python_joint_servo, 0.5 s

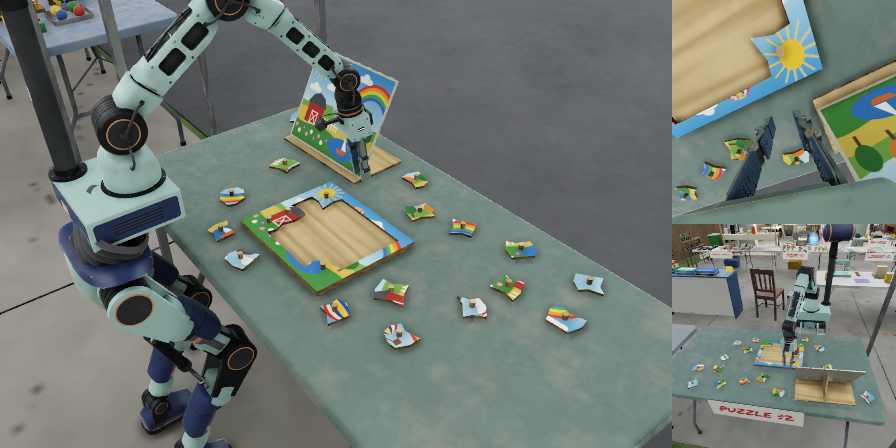R joints 11 44 -4 93 6 34 -8, 595 -135 92, 15 -3 -99, 18 98 0, 34. Torso joints 329. Base. Camera -321 -1324 1019, 46 66 -59, 81 -59 -3
arm.servo_j([0.188, 0.765, -0.072, 1.626, 0.105, 0.600, -0.140])
arm.gripper.move(0.034)
torso.move(0.329)
base.move(0.000, 0.000, 0.000)

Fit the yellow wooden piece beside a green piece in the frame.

arm.servo_j([0.199, 1.032, -0.069, 1.101, 0.107, 0.750, -0.117])
